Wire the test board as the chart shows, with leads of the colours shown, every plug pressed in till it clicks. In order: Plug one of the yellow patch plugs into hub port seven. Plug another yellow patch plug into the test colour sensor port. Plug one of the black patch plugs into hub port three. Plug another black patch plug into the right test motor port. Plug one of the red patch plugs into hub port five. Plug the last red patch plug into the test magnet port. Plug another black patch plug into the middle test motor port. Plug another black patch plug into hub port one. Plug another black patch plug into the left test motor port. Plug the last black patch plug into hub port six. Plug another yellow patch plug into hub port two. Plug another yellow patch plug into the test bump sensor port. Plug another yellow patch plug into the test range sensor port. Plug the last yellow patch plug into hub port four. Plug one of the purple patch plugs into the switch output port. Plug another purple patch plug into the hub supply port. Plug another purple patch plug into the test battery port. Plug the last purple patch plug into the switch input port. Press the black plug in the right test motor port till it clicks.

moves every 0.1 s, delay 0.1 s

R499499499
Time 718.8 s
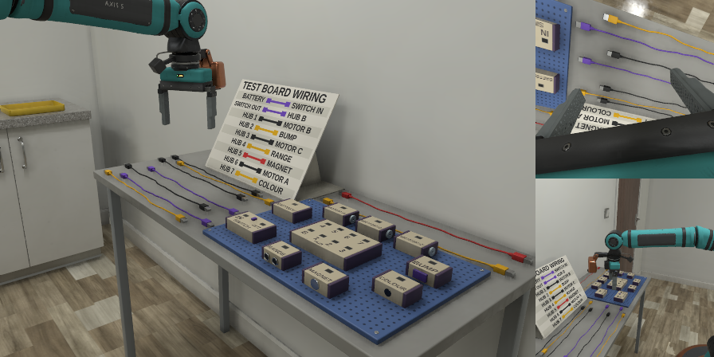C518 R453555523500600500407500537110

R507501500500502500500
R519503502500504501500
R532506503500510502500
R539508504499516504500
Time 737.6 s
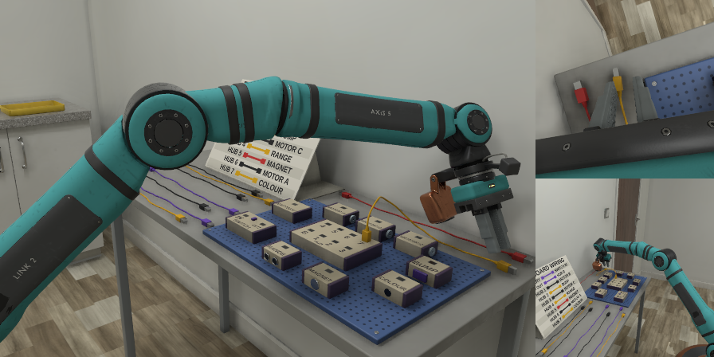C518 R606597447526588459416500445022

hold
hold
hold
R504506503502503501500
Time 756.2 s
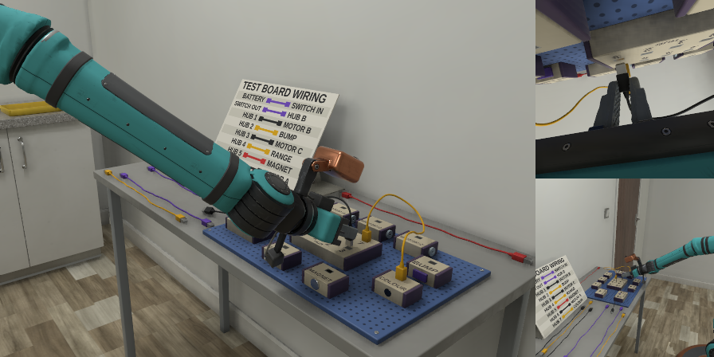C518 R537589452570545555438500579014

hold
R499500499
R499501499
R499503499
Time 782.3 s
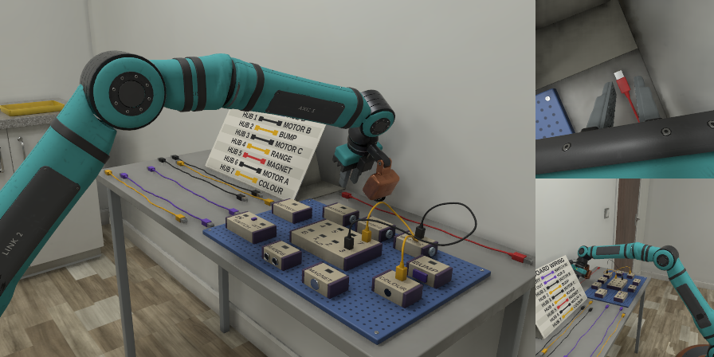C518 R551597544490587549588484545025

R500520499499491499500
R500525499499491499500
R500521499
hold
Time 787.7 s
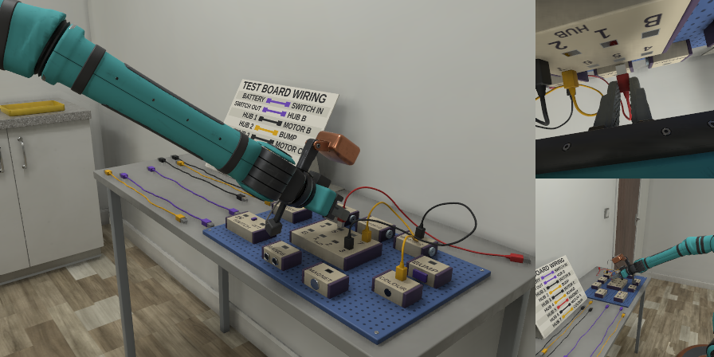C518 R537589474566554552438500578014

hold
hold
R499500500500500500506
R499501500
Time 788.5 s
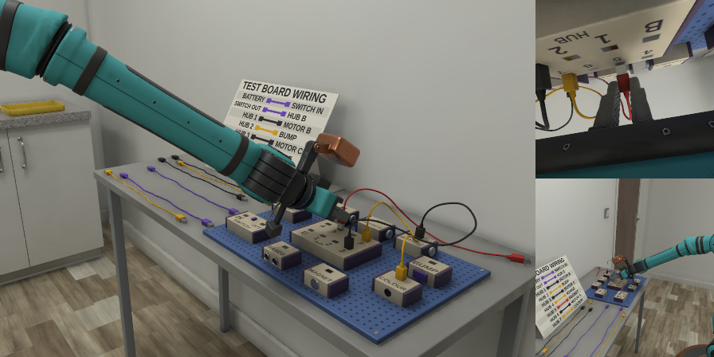C518 R537591474566555552438500578014

R496502497
R495502496500500500506
hold
R497502498
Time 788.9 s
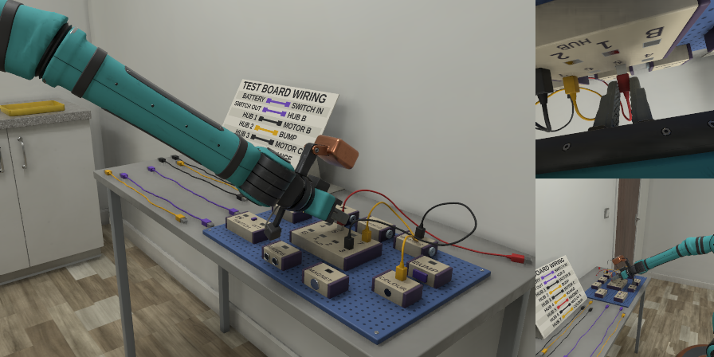C518 R536591473566554552438500578014

R498503499
R499503500
hold
hold
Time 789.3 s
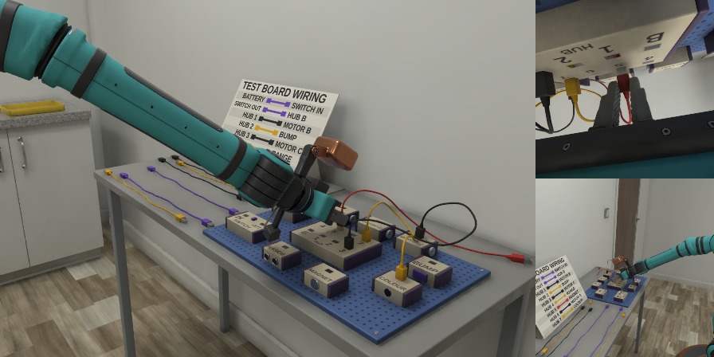C518 R536592473566554552438500578014

hold
R499504499500500500490
R499506499
R499509500
R500510501
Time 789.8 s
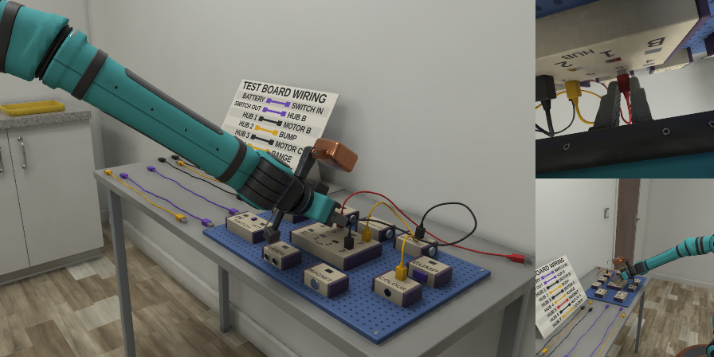C518 R536593473566553552438500578014

R500510501
hold
R500503500
R499500500
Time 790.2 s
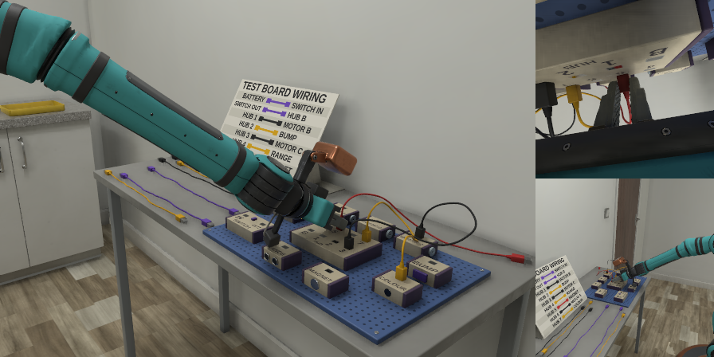C518 R536594473567553553438500578014

hold
hold
hold
hold
R499499500499500501510
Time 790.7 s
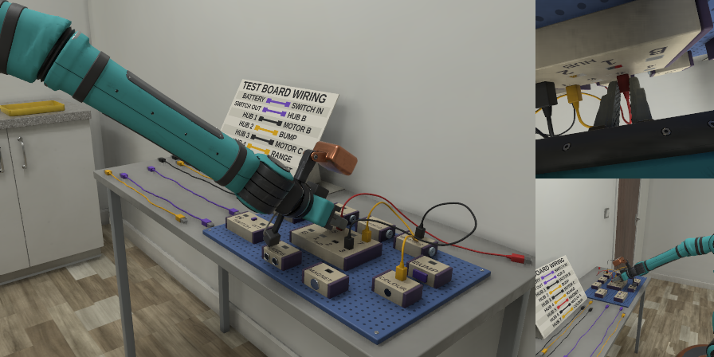C518 R536594473566554552438500578014

R499499500499500501508
R499499500
R499498499500500500500
R495493496
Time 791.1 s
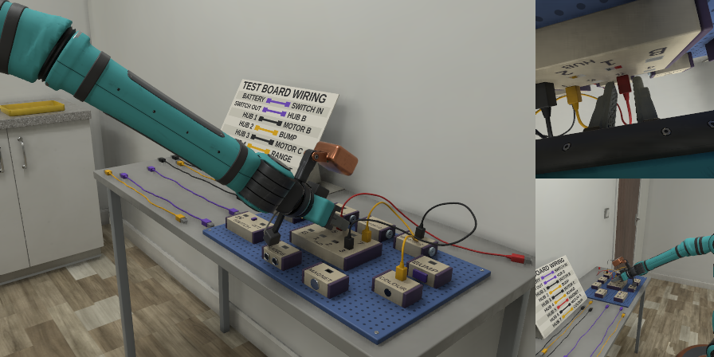C518 R536594473566555552438500578022

R490484492
R486468489499499500500
R486450490497497499500
R490441492493493499500
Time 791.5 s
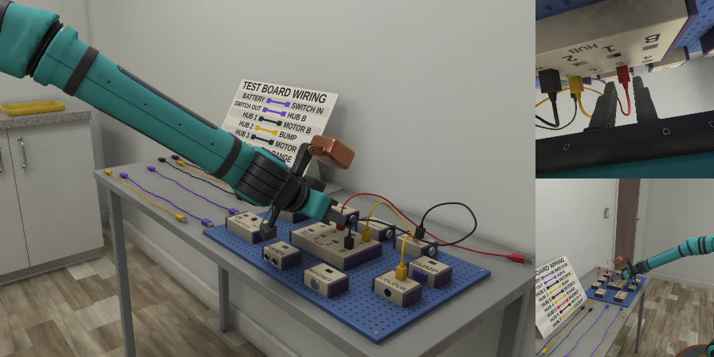C518 R534589471566555552438500578022

R496439495489489498500
R503446495484485498500
R512454495482483498500
R521464493481482498500
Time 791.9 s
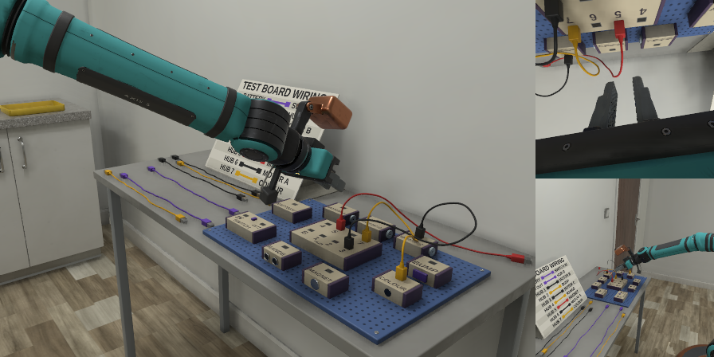C518 R533571470560560553429511569022

R530474493481482498500
R536482493481482498500
R539489494481482498500
R541494494481483498500
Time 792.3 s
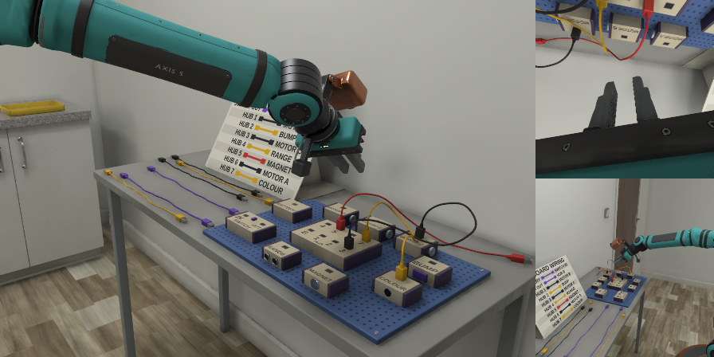C518 R542563468551570550417525550022

R541497493481483497500
R542498493481482497500
R542498493481482497500
R542498494481482498500
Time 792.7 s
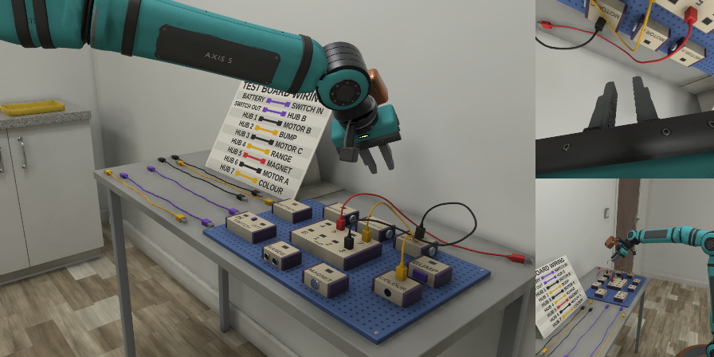C518 R555563466544578544410535527022

R542499494481482498500
R542499494481482498500
R542499494481482497500
R542498494481483497500
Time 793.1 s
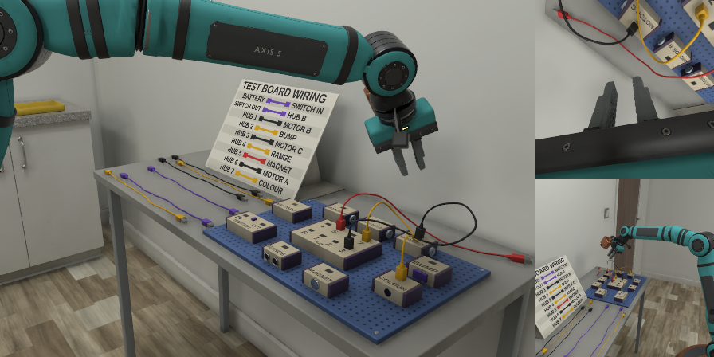C518 R571563464537587534408540498022

R541498495481483497500
R542498494481482498500
R542499494481482498500
R542499494481482498500
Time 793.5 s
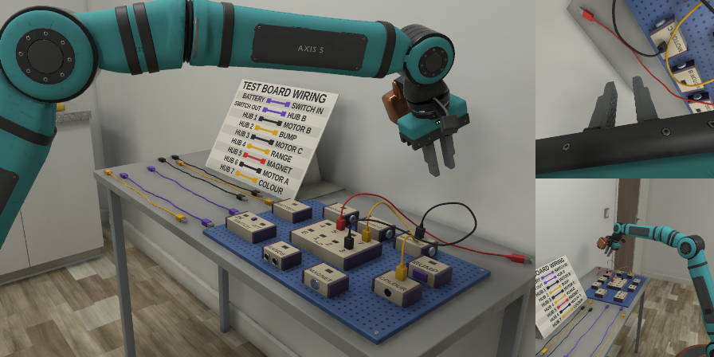C518 R584563462534592522412539472022

R541501494481482497500
R541504494481482497500
R540508494481483497500
R539513495481483498500
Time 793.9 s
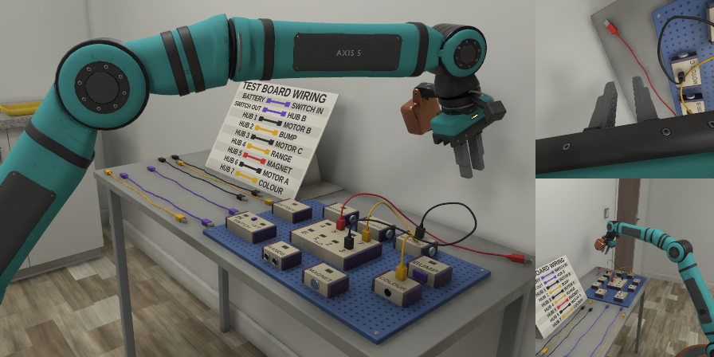C518 R596564460533594511420534450022

R536518495481483498500
R533523496481482497500
R528528496481482497500
R524531497481482497500
